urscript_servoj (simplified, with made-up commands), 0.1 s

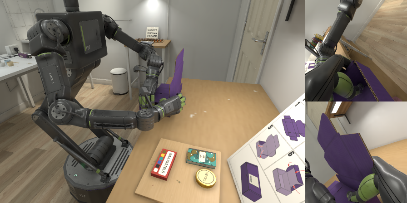R joints 26 30 -27 74 125 -51 -21, 524 -97 863, -18 95 -26, 93 25 26, 56, tips 14 11 125, 21 82 125, 4 82 126, -12 83 122, -28 85 109. L joints 56 11 -72 88 71 -60 -38, 421 -119 808, 17 -7 -98, 20 98 -4, 29, tips 15 -25 124, 21 -68 125, 4 -69 125, -12 -65 122, -28 -67 109. Torso joints 382. Base. Camera 636 -812 1241, -24 84 -48, 97 26 -1
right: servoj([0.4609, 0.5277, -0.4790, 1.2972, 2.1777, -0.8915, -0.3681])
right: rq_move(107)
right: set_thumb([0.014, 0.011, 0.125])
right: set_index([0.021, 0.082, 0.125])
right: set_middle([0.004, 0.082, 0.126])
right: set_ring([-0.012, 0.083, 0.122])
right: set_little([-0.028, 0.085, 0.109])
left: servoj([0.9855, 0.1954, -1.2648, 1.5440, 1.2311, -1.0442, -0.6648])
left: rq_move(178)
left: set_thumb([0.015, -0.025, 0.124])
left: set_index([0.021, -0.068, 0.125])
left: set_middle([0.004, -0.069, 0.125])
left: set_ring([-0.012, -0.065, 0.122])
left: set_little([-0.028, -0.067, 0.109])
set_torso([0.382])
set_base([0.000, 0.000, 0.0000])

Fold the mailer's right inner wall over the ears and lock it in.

right: servoj([0.4459, 0.5294, -0.4583, 1.3054, 2.1853, -0.8933, -0.3879])
right: rq_move(80)
right: set_thumb([-0.002, 0.001, 0.121])
left: servoj([0.9902, 0.1874, -1.2687, 1.5410, 1.2252, -1.0508, -0.6543])
left: rq_move(226)
left: set_thumb([0.016, -0.034, 0.122])
left: set_index([0.021, -0.061, 0.124])
left: set_middle([0.004, -0.066, 0.124])
left: set_ring([-0.012, -0.063, 0.122])
left: set_little([-0.028, -0.065, 0.109])
set_base([0.000, 0.000, 0.0001])
